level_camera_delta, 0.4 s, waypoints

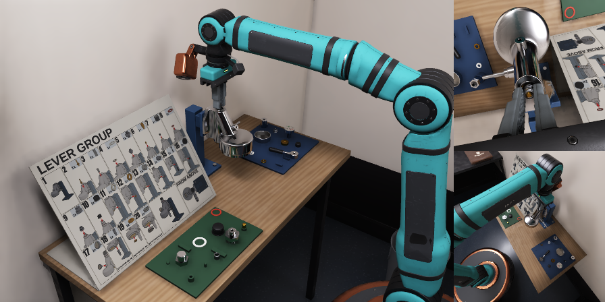R -27 628 1218, 0 100 0, -59 0 -81, 13. Base. Camera 906, 0 55 84, 100 1 0

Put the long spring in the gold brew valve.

R501506500500500500515 B500500500
